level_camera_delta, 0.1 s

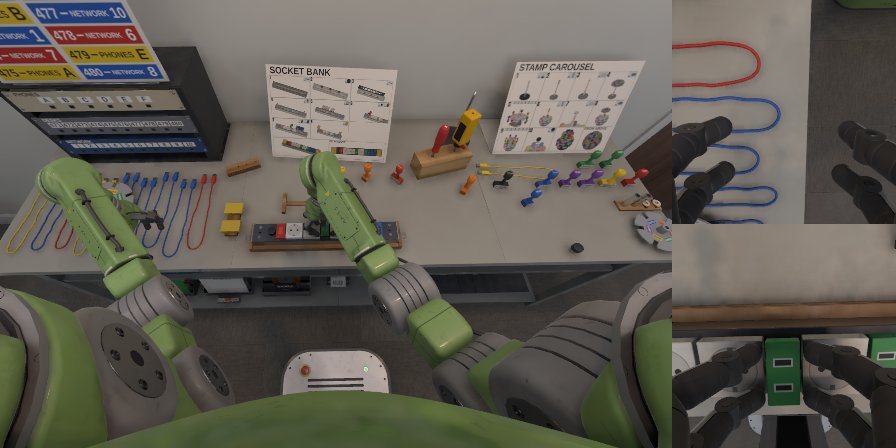R -32 726 396, 0 100 0, 100 0 2, 29, tips 19 -23 145, 18 22 145, -18 22 145, -18 -22 145. L -498 672 326, 0 100 0, -1 0 -100, 74, tips 18 45 146, 18 -45 147, -18 -45 147, -18 45 147. Base. Camera 797, 0 87 49, 100 0 0

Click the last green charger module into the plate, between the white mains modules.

R500500500500500500503t500499501i500502500m500502500r500498501 L500500500500500500499t500499500i500501500m500500500r500500500 B500500500
